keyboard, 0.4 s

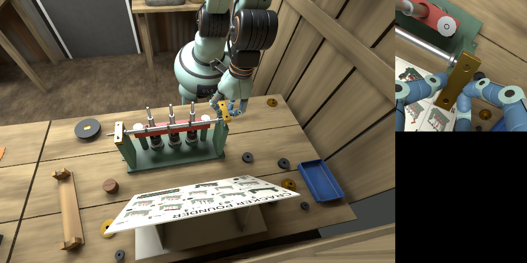R 112 445 387, -3 100 1, 98 3 18, 13, tips 0 -25 146, 6 7 143, -5 7 144. Base. Camera 685, 3 82 57, 100 -4 0

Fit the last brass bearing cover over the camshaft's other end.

> f8 e1 j1 x13
